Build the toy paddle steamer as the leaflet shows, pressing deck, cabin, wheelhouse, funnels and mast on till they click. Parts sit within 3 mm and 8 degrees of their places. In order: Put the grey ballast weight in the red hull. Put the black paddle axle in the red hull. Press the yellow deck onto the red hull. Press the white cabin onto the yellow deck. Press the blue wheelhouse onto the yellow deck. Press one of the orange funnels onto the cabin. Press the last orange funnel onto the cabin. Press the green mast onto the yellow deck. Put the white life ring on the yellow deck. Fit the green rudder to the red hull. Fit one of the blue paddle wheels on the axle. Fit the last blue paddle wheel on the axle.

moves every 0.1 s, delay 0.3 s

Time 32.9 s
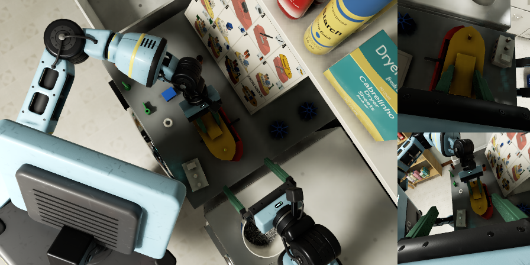C585 R528689243449560562583517553110e559714158 L511747275532577444413499450039e419696324

L502508500
L501506501
L500505500
L500505500
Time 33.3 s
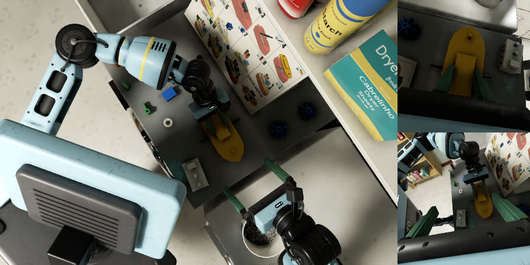C585 R528689243449560562583517553110e559714158 L517750274532576444413500450039e424698322

hold
hold
L500497500
L500491500501499500500
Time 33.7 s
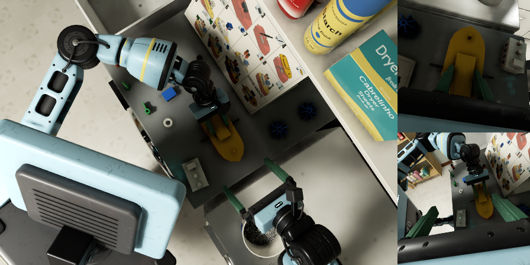C585 R528689243449560562583517553110e559714158 L517752274532576444413500450039e424699322

L498486501500496500500
L496486503499491500500e489486504
L496491505500486500500e485485505
L497494505500484499500e485483504
